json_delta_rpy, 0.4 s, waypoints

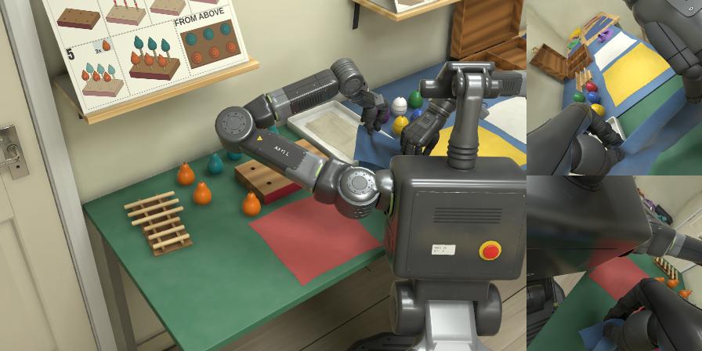R 260 45 149, 0 0 -100, -59 81 0, 0, tips 16 40 124, 21 52 126, 5 51 126, -13 47 122, -29 50 110. L 398 148 157, 1 0 -100, -59 80 0, 0, tips 15 -41 124, 23 -51 126, 7 -49 125, -12 -47 121, -28 -49 110. Base. Camera -971 414 1083, 78 2 -62, 2 -100 0

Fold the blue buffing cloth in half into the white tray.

{"right": {"position": {"x": 33.6, "y": 17.2, "z": 10.2}, "rotation": {"roll": -0.2, "pitch": -0.1, "yaw": -0.1}, "thumb": {"thumb_x": 4.7, "thumb_y": 37.7, "thumb_z": -21.6}, "index": {"index_x": -2.5, "index_y": -24.1, "index_z": -11.6}, "middle": {"middle_x": 0.1, "middle_y": -10.2, "middle_z": -5.8}, "ring": {"ring_x": 0.1, "ring_y": 0.5, "ring_z": -0.2}, "little": {"little_x": 1.4, "little_y": -1.2, "little_z": -0.5}}, "left": {"position": {"x": 35.7, "y": 18.0, "z": 9.1}, "rotation": {"roll": 3.4, "pitch": -4.3, "yaw": -0.1}, "thumb": {"thumb_x": 5.1, "thumb_y": -38.5, "thumb_z": -22.0}, "index": {"index_x": -4.0, "index_y": 24.4, "index_z": -12.2}, "middle": {"middle_x": -1.8, "middle_y": 11.7, "middle_z": -6.2}, "ring": {"ring_x": 0.0, "ring_y": -0.5, "ring_z": 0.0}, "little": {"little_x": 0.1, "little_y": 0.0, "little_z": 0.0}}, "base": {"forward": 0.1, "left": -0.1, "turn_left": 0.0}}
